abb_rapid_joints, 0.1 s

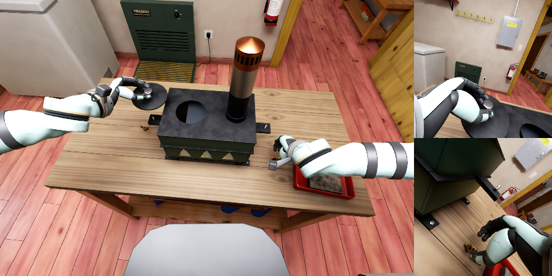R joints 51 70 -82 130 40 -83 121, 393 -232 47, 0 0 -100, 100 -10 0, 30, tips 13 18 104, 20 60 105, 5 60 105. L joints 44 74 -53 125 26 -41 145, 503 161 215, 30 -79 -54, -94 -35 0, 15, tips 12 -26 104, 19 -54 105, 6 -54 105. Torso joints 269. Base. Camera 117 0 602, 52 -1 -85, -1 -100 0
T_ROB_R: MoveAbsJ [51.1,69.5,-81.6,129.8,39.9,-82.6,121.3], vmax, fine, tool0;
T_ROB_R: g_MoveTo 29.7;
T_ROB_R: Set_thumb [12.8,18.0,104.0];
T_ROB_R: Set_index [20.1,60.3,105.0];
T_ROB_R: Set_middle [5.3,60.3,105.1];
T_ROB_L: MoveAbsJ [43.6,73.5,-53.5,125.1,26.0,-40.8,145.5], vmax, fine, tool0;
T_ROB_L: g_MoveTo 15.2;
T_ROB_L: Set_thumb [12.0,-26.2,104.0];
T_ROB_L: Set_index [19.5,-53.9,104.7];
T_ROB_L: Set_middle [5.6,-54.2,105.3];
Set_torso [269.2];
Set_base [0.0,0.0,0.0];

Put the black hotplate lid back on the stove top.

T_ROB_R: MoveAbsJ [51.0,69.5,-81.7,129.7,39.7,-82.5,121.3], vmax, fine, tool0;
T_ROB_R: g_MoveTo 29.6;
T_ROB_R: Set_thumb [12.8,18.4,103.9];
T_ROB_R: Set_index [19.8,61.1,105.0];
T_ROB_R: Set_middle [5.3,60.1,104.9];
T_ROB_L: MoveAbsJ [46.1,68.5,-55.6,127.9,26.5,-46.3,146.4], vmax, fine, tool0;
T_ROB_L: g_MoveTo 0.7;
T_ROB_L: Set_thumb [16.1,-45.4,96.9];
T_ROB_L: Set_index [18.3,-45.2,101.9];
T_ROB_L: Set_middle [5.0,-44.1,101.0];
Set_base [0.0,-0.1,0.0];
